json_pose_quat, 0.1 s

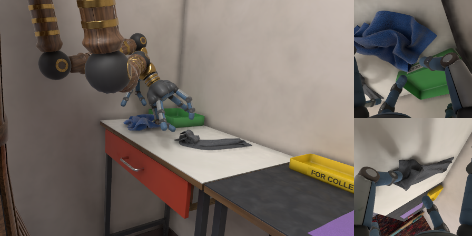R 564 -9 879, 41 -51 -76, 40 -64 65, 70, tips 0 -45 179, 145 0 158, 0 45 179, -146 0 158. L 597 304 906, 17 -17 -97, -18 96 -20, 47, tips 0 33 179, 146 0 158, 0 -33 179, -145 0 159. Base. Camera -59 -829 1096, 58 79 -19, 81 -58 8
{"right": {"position": [0.564, -0.009, 0.879], "rotation": [0.323, 0.897, 0.271, 0.133], "gripper": 0.070, "thumb": [0.000, -0.045, 0.179], "index": [0.145, 0.000, 0.158], "middle": [0.000, 0.045, 0.179], "ring": [-0.146, 0.000, 0.158]}, "left": {"position": [0.597, 0.304, 0.906], "rotation": [0.078, -0.097, 0.988, -0.093], "gripper": 0.047, "thumb": [0.000, 0.033, 0.179], "index": [0.146, 0.000, 0.158], "middle": [0.000, -0.033, 0.179], "ring": [-0.145, 0.000, 0.159]}, "base": [0.000, 0.000, 0.000]}

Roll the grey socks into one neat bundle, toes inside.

{"right": {"position": [0.565, -0.010, 0.869], "rotation": [0.323, 0.896, 0.278, 0.125], "gripper": 0.064, "thumb": [0.000, -0.041, 0.179], "index": [0.146, 0.000, 0.157], "middle": [0.000, 0.039, 0.179], "ring": [-0.146, 0.000, 0.157]}, "left": {"gripper": 0.046, "index": [0.146, 0.000, 0.157], "ring": [-0.146, 0.000, 0.158]}}
